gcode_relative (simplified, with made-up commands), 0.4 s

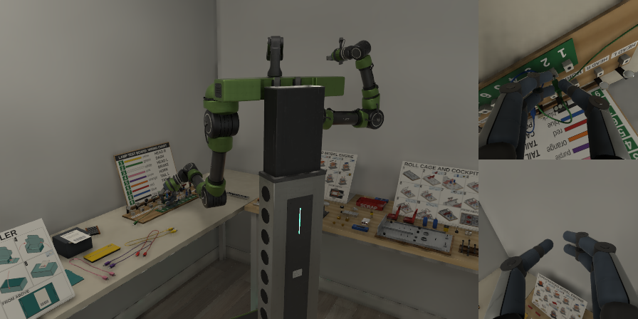R 298 -550 821, 86 -50 -13, -49 -87 8, 15, tips 0 -16 145, 12 16 147, -12 15 147. L 613 342 58, 35 33 -88, -4 94 33, 5, tips 0 9 146, 12 -17 147, -12 -11 145. Base. Camera -1254 802 804, 86 -43 -26, -45 -89 -1

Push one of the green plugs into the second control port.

T1 G91 G1 X-0.1 Y-0.4 Z-0.1
T2 G91 G1 X-0.3 Y1.3 Z-9.6 A0.0 B0.0 C0.0 S0.0
